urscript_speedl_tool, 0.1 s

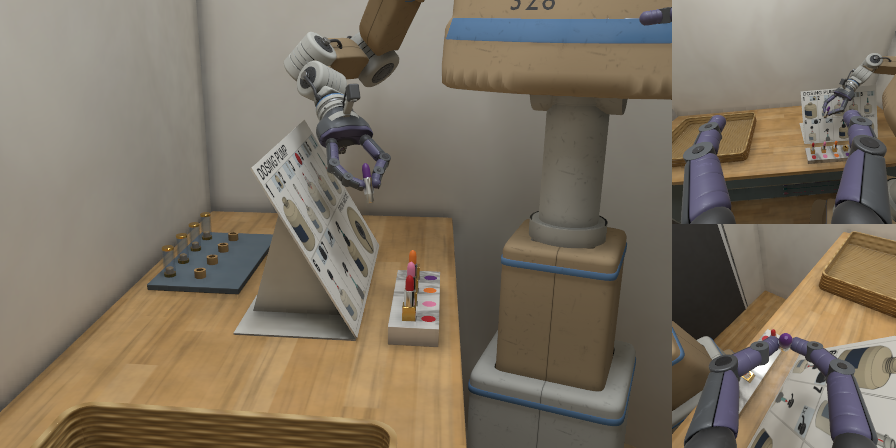R 44 272 1064, 30 55 -78, -93 0 -36, 9, tips 0 -12 145, 0 13 146. L 368 25 812, -97 15 17, 18 3 98, 126, tips 0 75 146, 0 -74 147. Base. Camera 1354, 0 30 95, 100 1 0

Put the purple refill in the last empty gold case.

speedl(in_tool([-0.165, -0.150, 0.074, -0.10, -0.49, 0.07]), a=5) # right
rq_move(255) # right
set_thumb([0.000, 0.000, 0.000]) # right
set_index([0.000, 0.000, 0.000]) # right
speedl(in_tool([0.000, 0.000, 0.000, 0.00, 0.00, 0.00]), a=5) # left
rq_move(0) # left
set_thumb([0.000, 0.000, 0.000]) # left
set_index([0.000, 0.000, 0.000]) # left
set_base([0.000, 0.000, 0.00])
